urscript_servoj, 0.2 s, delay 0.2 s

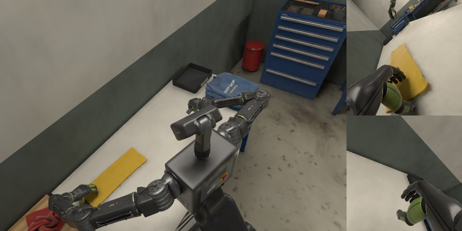R joints 65 87 -71 141 36 -75 81, 404 -339 201, 20 -7 -98, 93 -31 21, 31, tips 15 24 124, 21 70 125, 4 70 125, -13 71 122, -28 73 109. L joints 66 61 -94 49 148 -75 -113, 459 426 22, 4 -18 -98, -15 97 -18, 62, tips 15 -8 124, 21 -85 125, 4 -85 125, -13 -85 121, -27 -88 109. Torso joints 439. Base. Camera -336 425 1294, 53 -43 -73, -68 -74 -6
servoj([1.1345, 1.5109, -1.2472, 2.4657, 0.6223, -1.3168, 1.4152]) # right
rq_move(172) # right
set_thumb([0.015, 0.024, 0.124]) # right
set_index([0.021, 0.070, 0.125]) # right
set_middle([0.004, 0.070, 0.125]) # right
set_ring([-0.013, 0.071, 0.122]) # right
set_little([-0.028, 0.073, 0.109]) # right
servoj([1.1516, 1.0566, -1.6469, 0.8562, 2.5789, -1.3007, -1.9761]) # left
rq_move(89) # left
set_thumb([0.015, -0.008, 0.124]) # left
set_index([0.021, -0.085, 0.125]) # left
set_middle([0.004, -0.085, 0.125]) # left
set_ring([-0.013, -0.085, 0.121]) # left
set_little([-0.027, -0.088, 0.109]) # left
set_torso([0.439])
set_base([0.000, 0.000, 0.0000])

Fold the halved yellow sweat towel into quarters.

servoj([1.1346, 1.5082, -1.2470, 2.4637, 0.6229, -1.3178, 1.4145]) # right
rq_move(171) # right
servoj([1.1429, 1.0468, -1.6440, 0.8436, 2.5812, -1.3002, -1.9821]) # left
set_thumb([0.014, -0.008, 0.124]) # left
set_ring([-0.013, -0.086, 0.121]) # left
set_little([-0.027, -0.088, 0.110]) # left
set_base([0.000, 0.000, -0.0002])
